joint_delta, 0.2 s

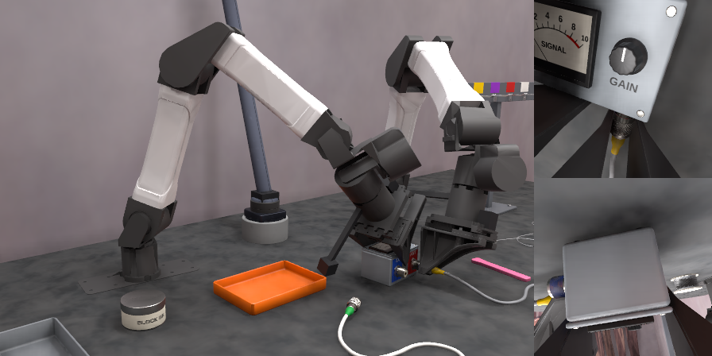R joints 45 18 111 19 53 -43, 304 55 840, -13 73 -67, -99 -17 0, 60. L joints 24 19 106 43 74 35, 354 93 826, 7 -32 -94, -15 93 -33, 17. Camera 873 -574 1141, -82 54 -20, 55 83 0

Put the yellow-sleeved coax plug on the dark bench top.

R500498504490504501490 L498503492504501497490
